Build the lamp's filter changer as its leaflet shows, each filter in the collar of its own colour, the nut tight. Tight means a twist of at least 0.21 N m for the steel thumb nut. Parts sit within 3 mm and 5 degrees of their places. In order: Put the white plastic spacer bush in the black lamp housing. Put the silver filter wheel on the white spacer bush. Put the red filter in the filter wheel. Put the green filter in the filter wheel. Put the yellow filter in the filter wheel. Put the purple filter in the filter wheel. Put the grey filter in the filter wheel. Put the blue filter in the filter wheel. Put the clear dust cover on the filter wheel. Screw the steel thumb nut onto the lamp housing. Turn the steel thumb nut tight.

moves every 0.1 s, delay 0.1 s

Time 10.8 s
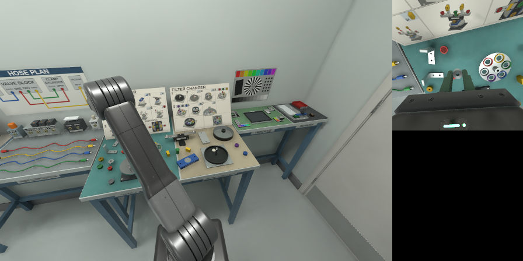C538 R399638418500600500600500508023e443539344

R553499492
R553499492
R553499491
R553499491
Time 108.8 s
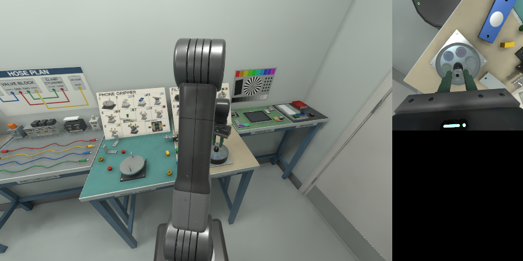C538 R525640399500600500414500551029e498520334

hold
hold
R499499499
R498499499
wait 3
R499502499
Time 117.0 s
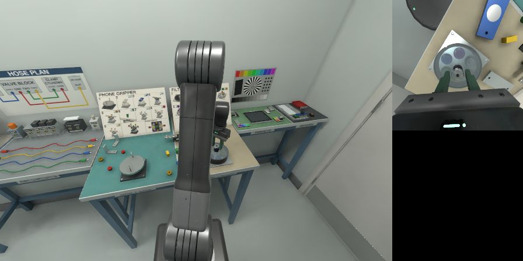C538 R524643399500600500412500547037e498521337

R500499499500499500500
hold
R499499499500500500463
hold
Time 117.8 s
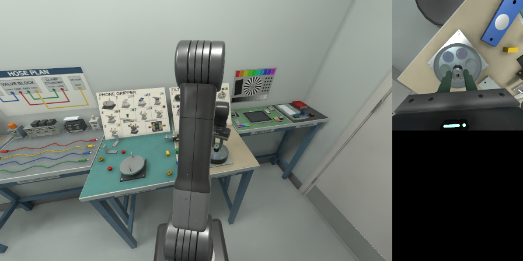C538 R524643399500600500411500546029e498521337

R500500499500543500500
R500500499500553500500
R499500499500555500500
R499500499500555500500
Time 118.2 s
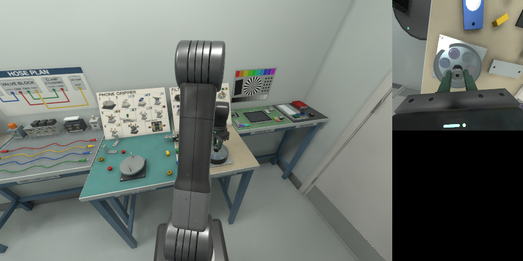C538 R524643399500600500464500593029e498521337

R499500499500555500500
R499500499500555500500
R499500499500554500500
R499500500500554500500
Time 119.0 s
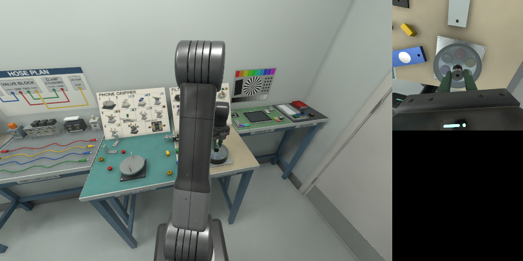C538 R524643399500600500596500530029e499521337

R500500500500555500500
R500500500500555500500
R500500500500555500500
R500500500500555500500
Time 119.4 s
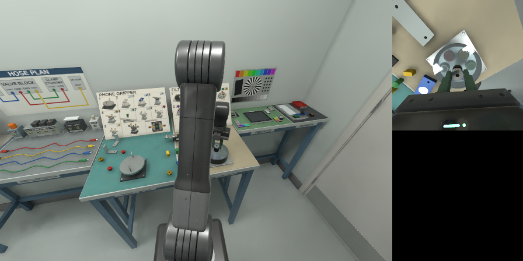C538 R524643399500600500587500450029e499521337

R500500500500555500500
R500500500500555500500
R500500500500555500500
R501500500500555499500
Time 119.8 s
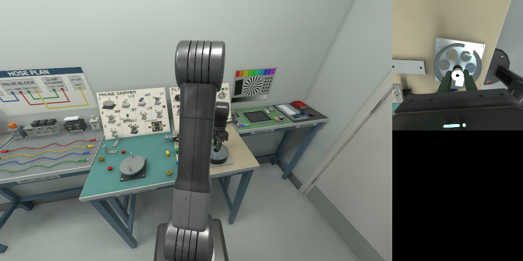C538 R524644399500600500522500402029e499521337

R501500500500555499500
R501500499500555500500
R501500499500555500500
R500500499500554500500
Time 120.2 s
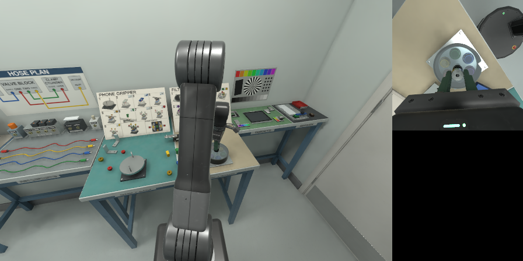C538 R524644399500600500443500418029e499521337

R500500499500554500500
R500500499500555500500
R500500499500552500500
R500500499500532500500
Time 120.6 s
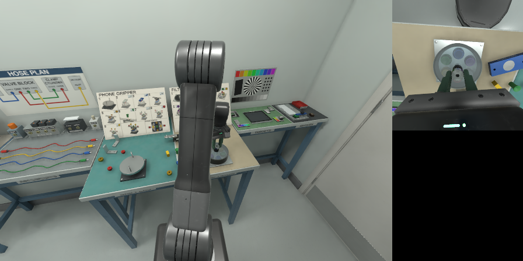C538 R524644399500600500401500483029e499521337

R500500499500511500500
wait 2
R500500499500500500510
R500500499500500500508
hold
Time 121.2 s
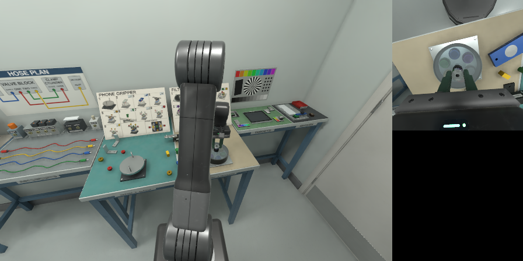C538 R524644399500600500400500493029e499521337

hold
R500499499
hold
R500499499500488500500
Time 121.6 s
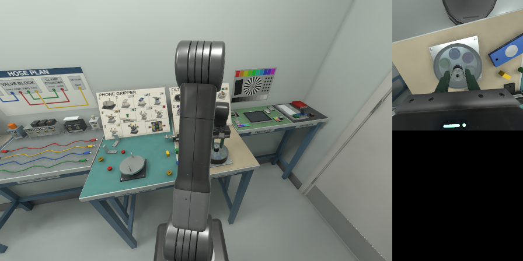C538 R524644399500600500400500493037e499522337

R499499499500466500500
R499499499500451500500
R500499499500446500500
R500499499500445500500
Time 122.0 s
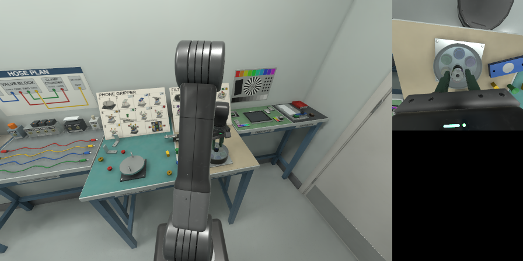C538 R524644399500600500418500443037e499522337

R500500499500445500500
R499500499500445500500
R499499499500445500500
R500499499500445500500
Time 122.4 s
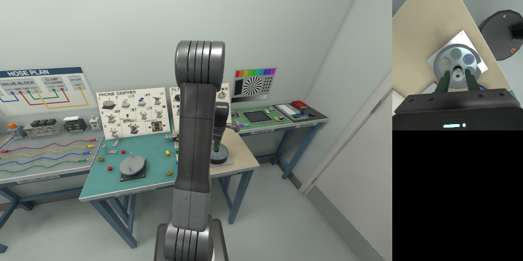C538 R524644399500600500486500401037e498522337

R500499499500445500500
R500500499500445500500
R500499499500446500500
R500499499500446500500
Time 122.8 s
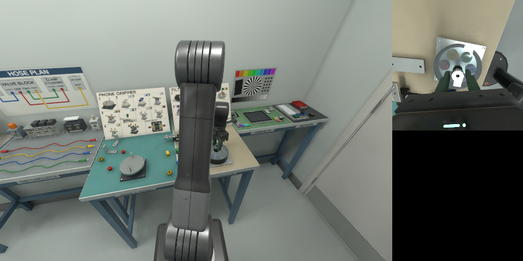C538 R524644399500600500563500422037e498522337

R499499499500445500500
R499500499500445500500
R500499499500445500500
R500499499500445500500
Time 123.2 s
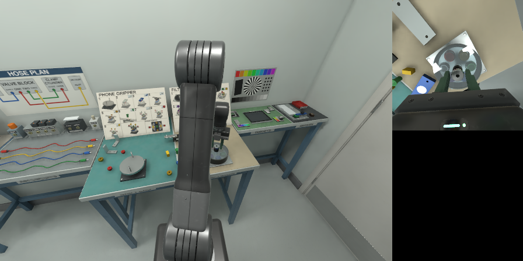C538 R524644399500600500600500493037e499521337

R500499499500445500500
R500500499500445500500
R500500499500446500500
R499499499500446500500
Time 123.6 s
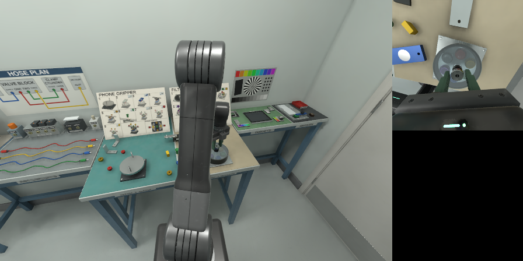C538 R525644399500600500573500569037e499522337

R499499499500445500500
R500499499500445500500
R500499499500445500500
R500499499501445500500
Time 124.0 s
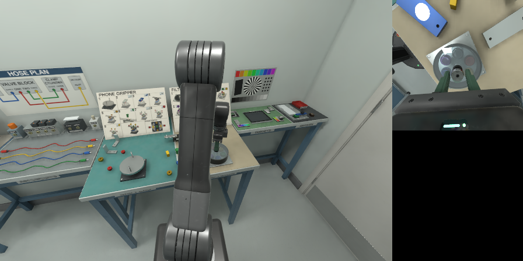C538 R524644399500600500499500600037e499522337

R499499499501445500500
R499500499500445500500
R500500499500445500500
R500499499500458500500
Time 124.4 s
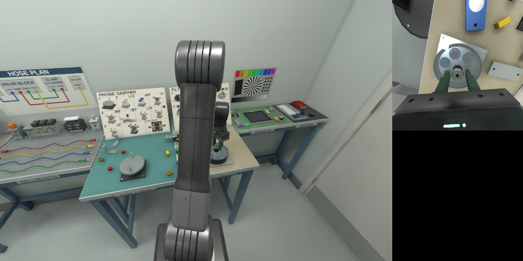C538 R524644399500600500426500567037e499522337

R500499499500480500500
hold
hold
hold
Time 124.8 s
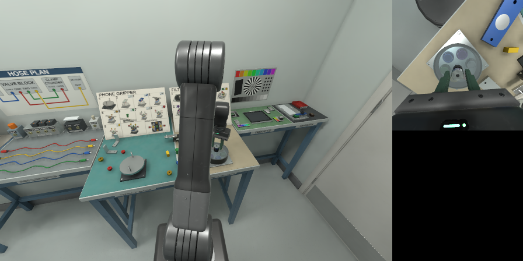C538 R524644399500600500410500544037e499522337

R499499499500500500463
hold
hold
hold
hold
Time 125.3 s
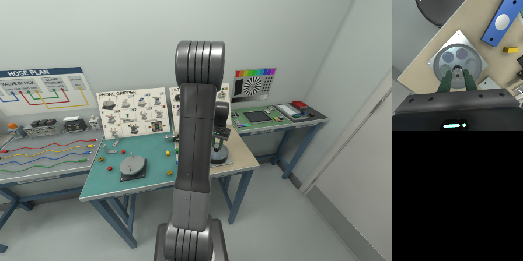C538 R524644399500600500410500544029e498522337

hold
R500499499501512500500
R500499499501534500500
R500499499500549500500
R500499499500554500500
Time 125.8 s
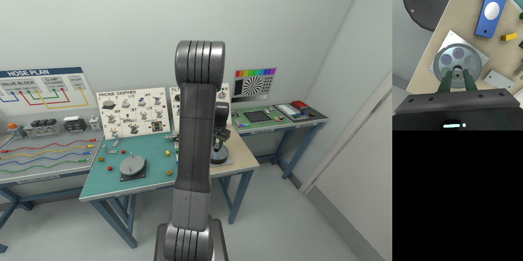C538 R524644399500600500437500577029e499522337

R500499499500555500500
R500499499500555500500
R500499500500555500500
R500499500500555500500
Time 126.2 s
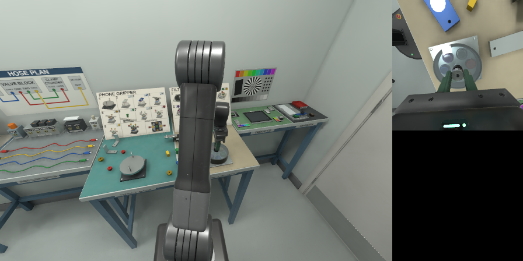C538 R524644399500600500514500599029e499522337

R500499500500555500500
R500499500500555500500
R500499500500555500500
R500499500500555500500
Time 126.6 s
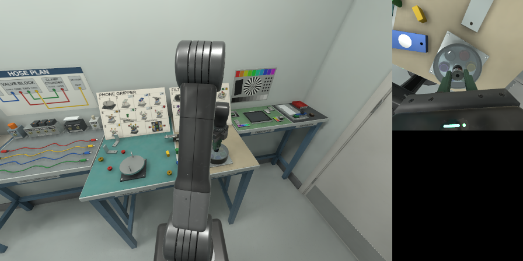C538 R524644399500600500582500557029e499522337

R500499500500555500500
R500499500500555500500
R500499500500555500500
R500500500500554500500
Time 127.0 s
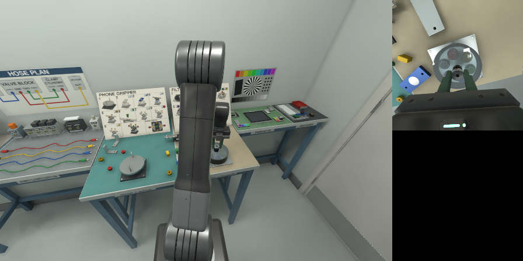C538 R524644399500600500598500478029e499522337

R500499500500554500500
R500499500500555500500
R500499500500555500500
R500499500500555500500
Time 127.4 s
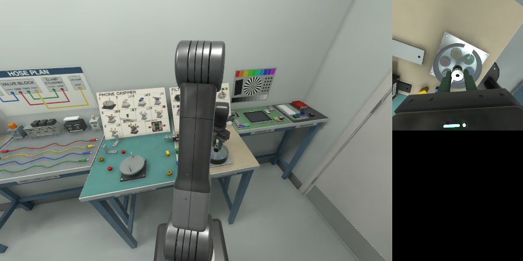C538 R524644399500600500551500414029e499522337

R500499500500555500500
R500499500500555500500
R501499500500555500500
R501499500500555500500
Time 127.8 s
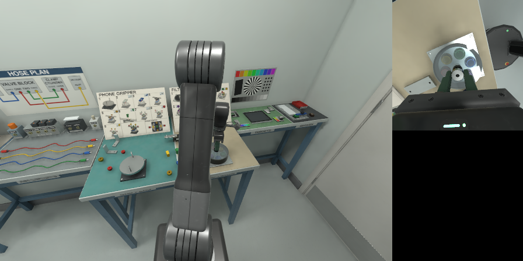C538 R524644399500600500471500404029e499522337

R500499500500555500500
R500499499500555500500
R500499499500555500500
R500499499500555500500
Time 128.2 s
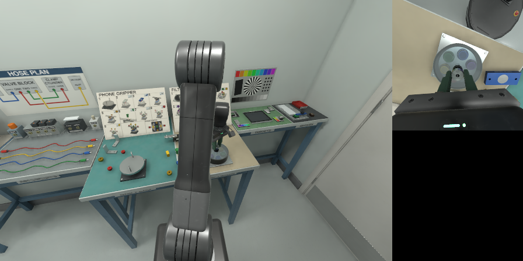C538 R524644399500600500410500456029e499522337

R500499499500542500500
R500499499500520500500
hold
R500499499500501500500
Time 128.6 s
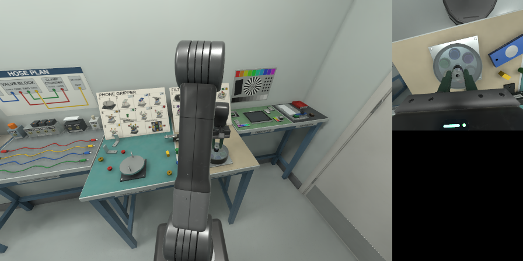C538 R524644399500600500400500493029e499522337

hold
hold
R500499499500500500510
R500499499500500500508
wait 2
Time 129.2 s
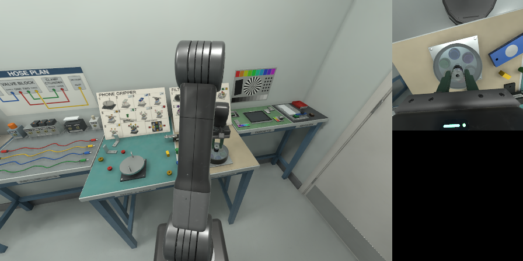C538 R524644399500600500400500493039e499522337

R500500499500487500500
R500500499500466500500
R499499499500451500500
R499499499500446500500
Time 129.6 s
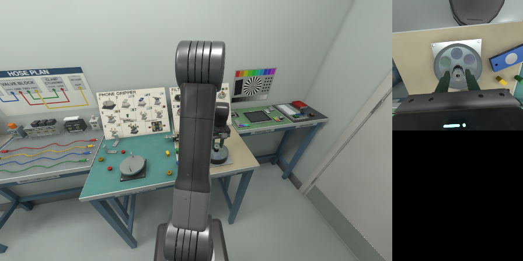C538 R525644399500600500408500461037e499522337

R500499499500445500500
R500500499500445500500
R500499499500445500500
R499499499500445500500
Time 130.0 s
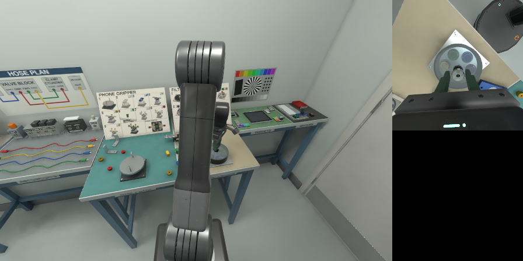C538 R524644399500600500466500406037e499522337

R499499499500445500500
R500500499500445500500
R500500499500445500500
R500499499500446500500
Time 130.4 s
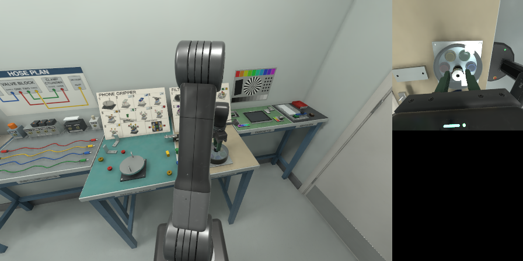C538 R525644399500600500546500411037e499522337

R499499499500446500500
R500499499500445500500
R500499499500445500500
R500499499500445500500
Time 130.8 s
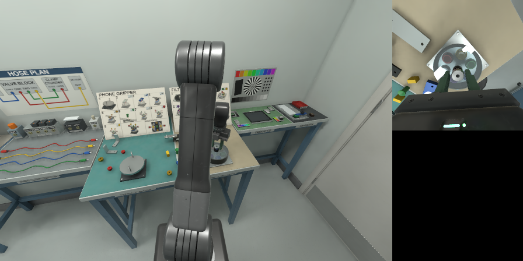C538 R525644399500600500596500473037e499522337

R499499499500445500500
R499500499500445500500
R500500499500445500500
R500499499500445500500
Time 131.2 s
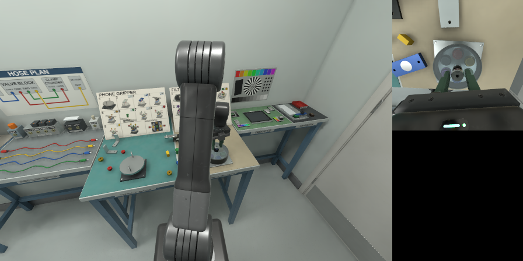C538 R524644399500600500585500552037e499522337

R500499499500446500500
R500499499501446500500
R500499499501445500500
R499499499500445500500
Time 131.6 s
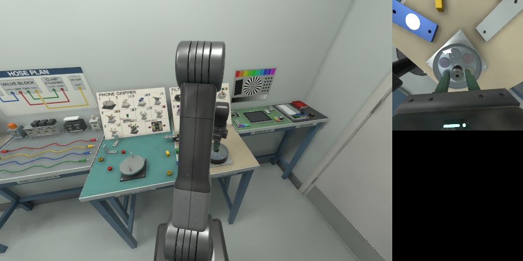C538 R525644399500600500520500598037e499522337

R499500499500445500500
R500500499500445500500
R500499499500445500500
R500499499500445500500
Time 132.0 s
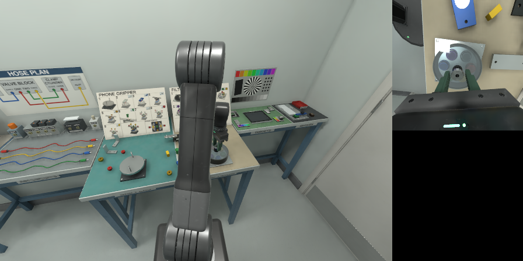C538 R525644399500600500441500581037e499522337

R500499499501458500500
R500499499501480500500
R499499499500495500500
hold
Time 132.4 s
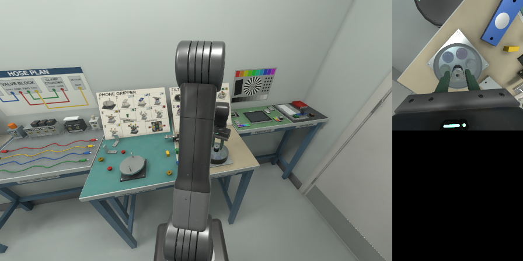C538 R525644399500600500410500544037e499522337

hold
R500500499500500500463
hold
R500499499
hold
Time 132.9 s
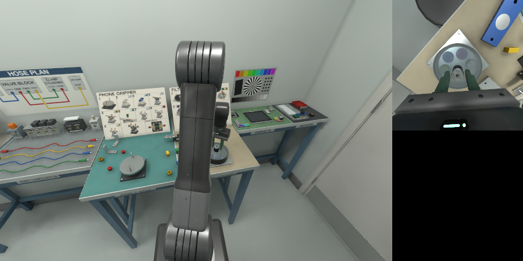C538 R524644399500600500410500544029e499522337

hold
hold
R500499499500512500500
R500499499500534500500
R500499499500550500500
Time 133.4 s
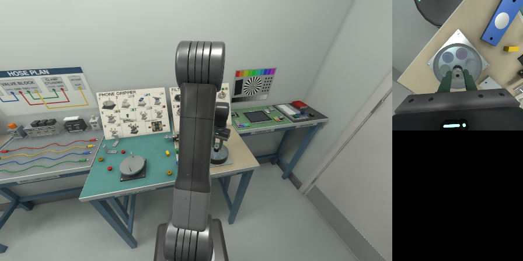C538 R525644399500600500417500556029e499522337

R499499499500554500500
R499499499500555500500
R499499499500555499500
R499499499500555499500
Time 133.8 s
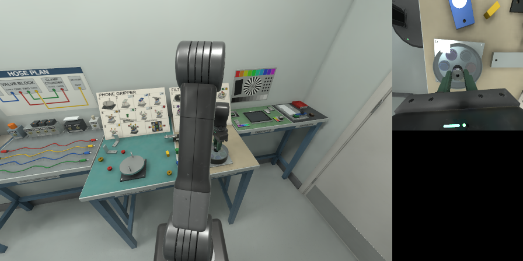C538 R524644399500600500483500599029e499522337

R499499500500555500500
R499499500500555500500
R499499500500555500500
R499499500501555500500
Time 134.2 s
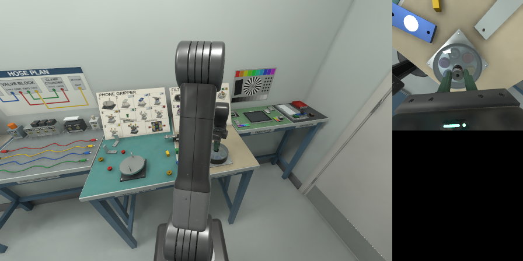C538 R524644399500600500561500579029e498522337

R499499500501554500500
R500499501500554500500
R500499501500555500500
R500499501501555500500
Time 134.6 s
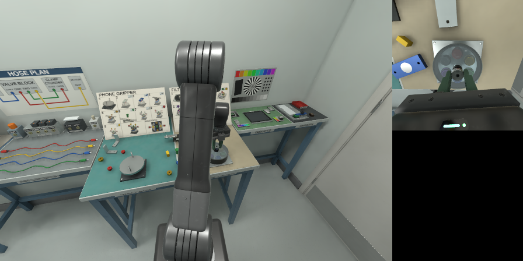C538 R524644399500600499600500510029e499522337

R500499501501555500500
R500499501501555499500
R500499501500555499500
R501499501500555500500
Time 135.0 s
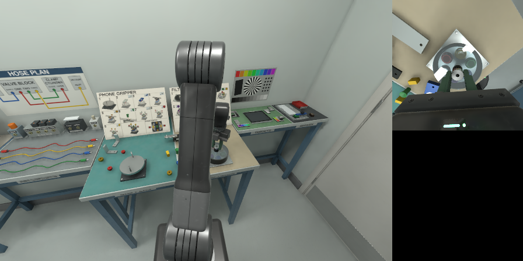C538 R524644399500600500575500433029e499522337

R501499500500555500500
R501499500500555499500
R501499500500555499500
R501499500500555499500
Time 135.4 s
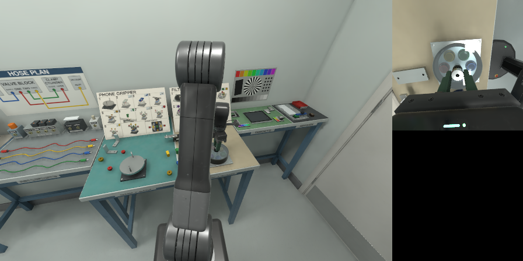C538 R524644399500600500502500400029e499522337

R501499500500555499500
R501499499500554500500
R501499499500554500500
R501499499500555499500
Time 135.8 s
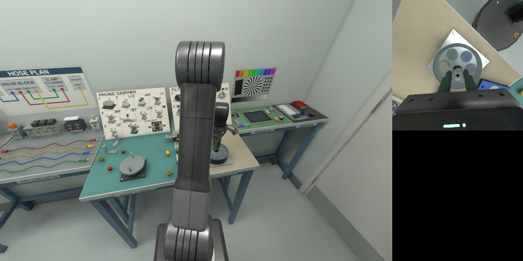C538 R524644399499600500428500430029e499522337

R501499499500555499500
R501499499500543500500
R500499499500521500500
hold
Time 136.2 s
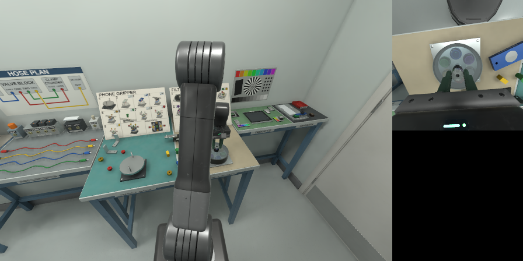C538 R524644399500600500400500492029e499522337

hold
R500499499500500499510
R500499499500500499508
hold
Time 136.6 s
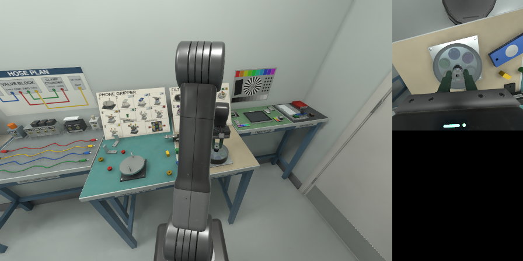C538 R524644399500600500400500493029e499522337

hold
R500499499500496500500
R500499499500477500500
R500499499500457500500
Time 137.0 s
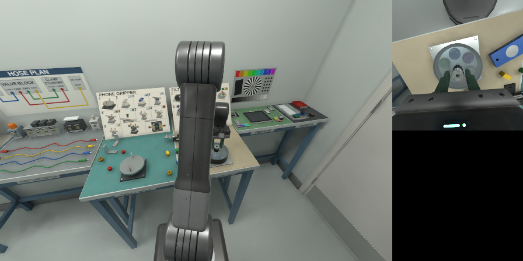C538 R524644399500600500401500487037e499522337

R499499499500448500500
R499499499500446500500
R500500499500446500500
R500500499500446500500
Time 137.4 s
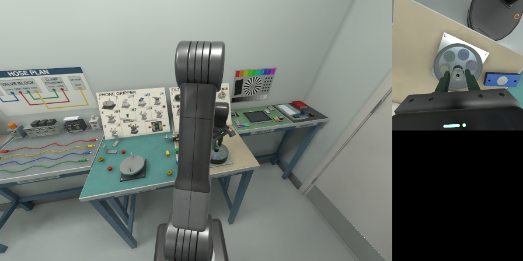C538 R524644399500600500438500421037e498522337

R500499499500446500500
R500499499500445500500
R500499499500445500500
R500500499500446500500
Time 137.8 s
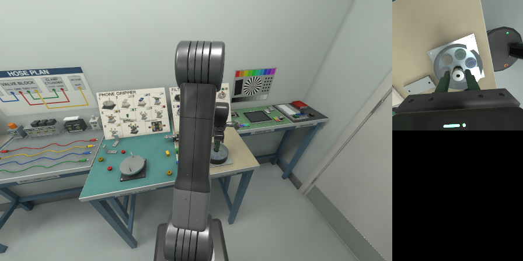C538 R525644399500600500515500401037e499522337

R499499499500446500500
R499499499500446500500
R500499499500446500500
R500500499500446500500
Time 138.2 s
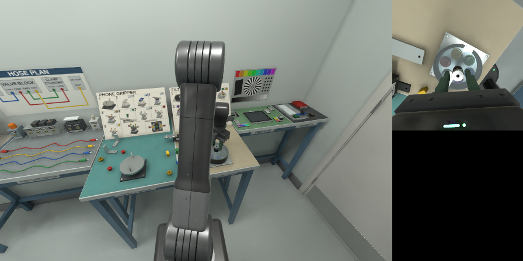C538 R524644399500600500582500443037e499522337

R500499499500446500500
R499499499500446500500
R499499499500446500500
R500500499500449500500
